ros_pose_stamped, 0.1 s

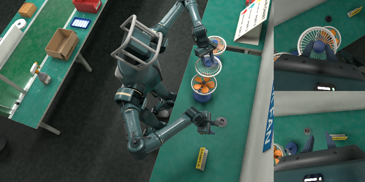R 509 -218 275, 49 9 -87, 16 -99 -1, 38. L 405 164 304, 37 -32 -87, -67 -74 -1, 42. Base. Camera 466 -595 1463, -32 36 -88, 92 34 -20
right_pose: {position: {x: 0.5094, y: -0.2182, z: 0.2751}, orientation: {x: -0.963, y: -0.078, z: -0.258, w: 0.024}}
right_gripper: {position: 0.0377}
left_pose: {position: {x: 0.4049, y: 0.1642, z: 0.3038}, orientation: {x: 0.902, y: -0.348, z: 0.238, w: 0.087}}
left_gripper: {position: 0.0422}
base: {forward: 0.0000, left: 0.0000, turn_left: 0.000}

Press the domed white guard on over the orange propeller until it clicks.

right_pose: {position: {x: 0.5094, y: -0.2181, z: 0.2753}, orientation: {x: -0.963, y: -0.078, z: -0.258, w: 0.024}}
left_pose: {position: {x: 0.3676, y: 0.1436, z: 0.2809}, orientation: {x: 0.877, y: -0.410, z: 0.228, w: 0.106}}
left_gripper: {position: 0.0304}
